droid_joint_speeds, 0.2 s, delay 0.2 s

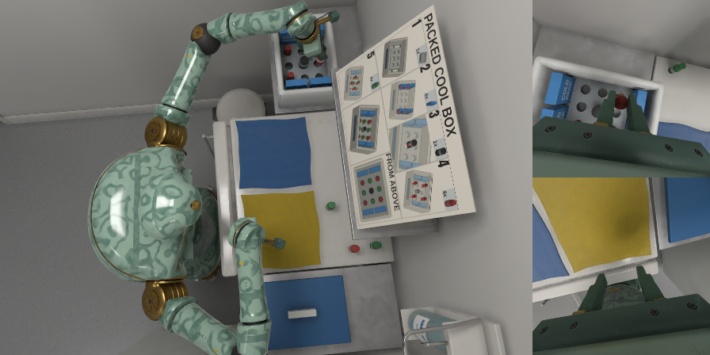R joints 141 31 -86 122 -92 113 -124, 377 -89 152, 0 0 -100, 0 -100 0, 50. L joints 140 64 -99 75 -120 103 -20, 636 488 193, 47 1 -88, 3 -100 0, 20. Torso joints 153. Base. Camera 423 -138 1277, 1 21 -98, 100 -5 0

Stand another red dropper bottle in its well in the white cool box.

[0.00, 0.00, 0.00, 0.00, 0.00, 0.00, 0.00, 0.55, -0.15, 0.06, 0.03, 0.11, 0.02, -0.16, 0.13, 0.99, 0.000, 0.000, 0.000, 0.00]
